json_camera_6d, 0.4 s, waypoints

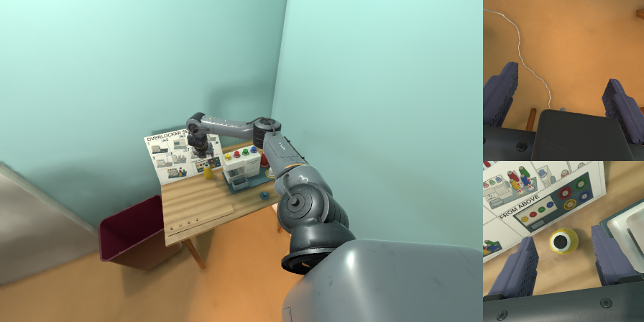R -199 -33 909, -3 30 95, 100 -5 4, 58. L -302 609 511, 0 72 69, 7 -69 72, 94. Base. Head -86 44. Camera 803, 0 -72 -69
{"right": {"position": [-0.199, -0.033, 0.909], "rotation": [-0.058, -0.954, 0.293, 0.998, -0.047, 0.044], "gripper": 0.058}, "left": {"position": [-0.302, 0.609, 0.511], "rotation": [-0.998, -0.049, 0.049, 0.069, -0.690, 0.720], "gripper": 0.094}, "base": [0.000, 0.000, 0.000], "head": [-1.501, 0.765]}

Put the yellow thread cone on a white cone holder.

{"right": {"position": [-0.210, 0.010, 0.954], "rotation": [-0.052, -0.960, 0.275, 0.998, -0.043, 0.040], "gripper": 0.058}, "left": {"position": [-0.301, 0.610, 0.511], "rotation": [-0.998, -0.048, 0.051, 0.069, -0.691, 0.720], "gripper": 0.094}, "base": [0.000, 0.000, 0.000], "head": [-1.501, 0.765]}
